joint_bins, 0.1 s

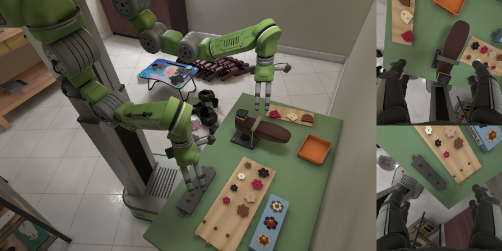R joints 21 -33 93 58 113 158 151, 424 -320 1050, 3 3 -100, 51 -86 -1, 126, tips 18 -74 147, 18 74 147, -18 74 147, -18 -74 147. L joints -12 25 45 42 130 139 -130, 625 69 1050, 7 -7 -100, 0 -100 7, 126, tips 18 74 147, 18 -74 147, -18 -74 147, -18 74 147. Torso joints 801. Base. Camera 591 -670 1669, -27 63 -73, 96 26 -12

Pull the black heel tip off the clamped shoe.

128 128 128 128 128 128 128 255 128 128 128 128 128 128 128 128 128 128 128 128 128 128 128 128 128 128 128 255 128 128 128 128 128 128 128 128 128 128 128 128 128 130 131 127
